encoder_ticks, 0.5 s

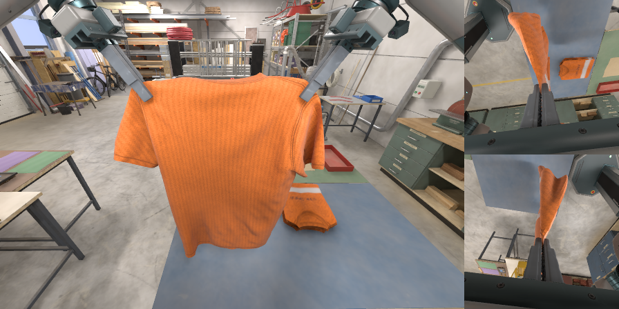R joints 115 40 -71 83 126 -101 -31, 575 -173 1580, 0 50 -87, -100 -1 0, 3. L joints 118 43 -77 83 129 -100 -34, 572 201 1581, 0 -50 -87, 100 1 -1, 3. Torso joints 931. Base. Head 0 31. Camera 147 0 1678, 85 0 -53, 0 -100 0
3352,2507,1245,2993,3485,898,1694,3,3394,2543,1176,2991,3519,908,1664,3,931,0,0,2048,2048,2406

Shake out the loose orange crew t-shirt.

3429,2366,1223,2665,3454,777,1560,3,3451,2393,1175,2660,3482,773,1541,0,930,0,0,2048,2048,2408
